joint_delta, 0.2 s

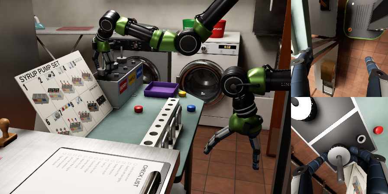R joints -2 33 77 -21 -76 -148, 708 -234 961, -2 1 -100, -85 52 2, 52, tips 0 -35 145, 12 33 146, -12 33 146. L joints -4 -53 138 1 -110 2, 130 219 846, 25 0 -97, -97 3 -25, 126, tips 0 75 145, 12 -74 147, -12 -74 147. Torso joints 661. Base. Camera 181 1076 1340, 23 -91 -34, -97 -24 -1

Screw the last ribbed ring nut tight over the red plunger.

R514483527587545355477t500528492i500478495m500479495 L501500500499500499500i500500500m500500500 B500500500
